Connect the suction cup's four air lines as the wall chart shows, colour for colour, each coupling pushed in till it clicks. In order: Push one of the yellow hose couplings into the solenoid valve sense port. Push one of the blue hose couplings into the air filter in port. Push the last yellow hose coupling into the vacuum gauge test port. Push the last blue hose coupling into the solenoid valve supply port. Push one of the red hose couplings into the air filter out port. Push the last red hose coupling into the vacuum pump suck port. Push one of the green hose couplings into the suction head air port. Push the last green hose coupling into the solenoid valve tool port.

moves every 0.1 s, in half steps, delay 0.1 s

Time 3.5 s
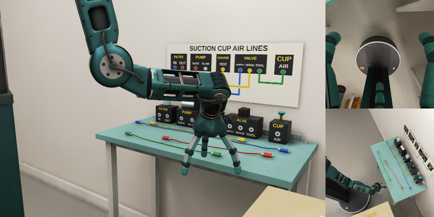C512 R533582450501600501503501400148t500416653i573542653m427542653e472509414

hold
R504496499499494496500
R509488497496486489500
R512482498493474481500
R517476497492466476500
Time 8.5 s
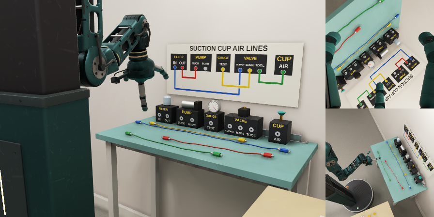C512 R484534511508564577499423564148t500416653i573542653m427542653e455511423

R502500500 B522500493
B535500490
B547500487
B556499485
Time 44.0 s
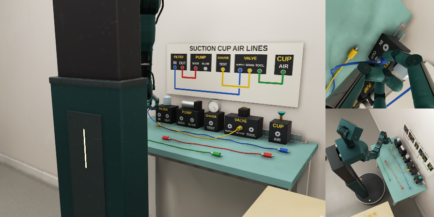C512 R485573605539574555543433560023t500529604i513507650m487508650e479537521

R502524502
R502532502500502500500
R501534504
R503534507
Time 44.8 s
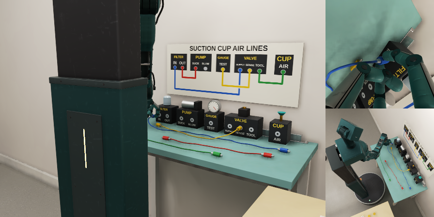C512 R487584608540574554544433559023t500529605i513507650m487508650e479536522

R520500526
R521498530
R520500528
R518498523
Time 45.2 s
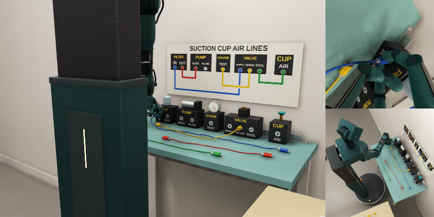C512 R490584613540574553544433560023t500529604i513507650m487507649e480533527

R520498526
Rt500500501
R514502516502500500500t500500502
R503500505
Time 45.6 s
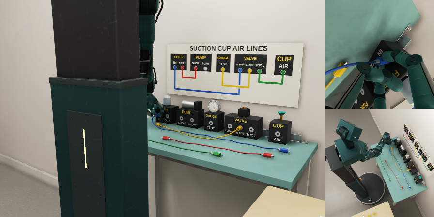C512 R491584614540574554544433560023t500529605i512507649m487508649e481532528

R498500498
R498500498
hold
R500500498
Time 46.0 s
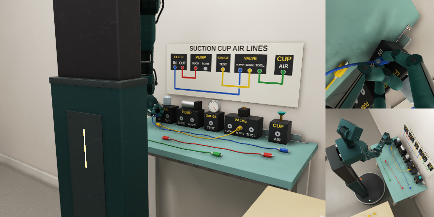C512 R491584614540574554544433559023t500529606i513507650m487508649e481533527

hold
Rt500500499i500500498m500500498
Ri508505498m492505498
hold
Rt500500501i508505498m492505498
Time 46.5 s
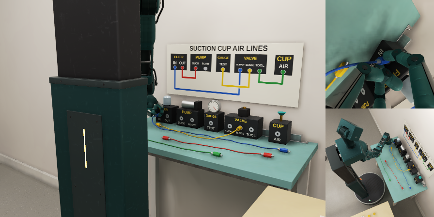C512 R491584614540574554544433559029t500529605i516509648m483510648e481533527

Ri507504502m495503502
Ri502501504m499500504
Ri498499503m503498503
Ri497498503m503499503
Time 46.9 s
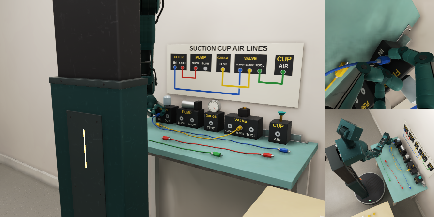C512 R491584614540574554544433559039t500529606i523514650m477513650e481533527

hold
hold
hold
hold
